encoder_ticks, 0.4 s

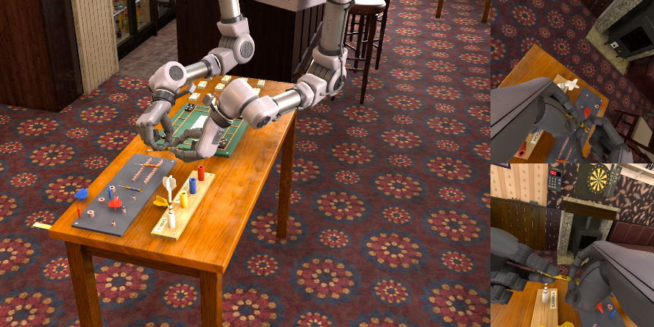R joints -13 -8 103 -152 45 167, 430 -20 190, 15 46 -88, 98 4 19, 0, tips 15 37 108, 21 54 110, 5 45 63, -12 43 56, -28 40 51. L joints -15 -8 110 -161 64 -94, 414 17 211, 39 -85 -36, -35 -49 80, 0, tips 15 -40 124, 21 -52 125, 5 -54 125, -12 -43 56, -28 -40 51. Torso joints 657. Base. Camera 1217 1006 940, -63 -58 -52, -69 73 2
1895,1952,3217,315,2561,3945,0,15,37,108,21,54,110,5,45,63,-12,43,56,-28,40,51,1873,1953,3301,216,2776,981,0,15,-40,124,21,-52,125,5,-54,125,-12,-43,56,-28,-40,51,657,0,0,2048

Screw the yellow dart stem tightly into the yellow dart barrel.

1895,1951,3217,315,2561,3945,0,18,43,105,21,48,106,5,45,64,-12,43,56,-28,40,51,1792,1936,3229,383,2440,561,0,16,-49,120,21,-48,123,5,-47,122,-12,-43,55,-27,-39,51,657,0,0,2048
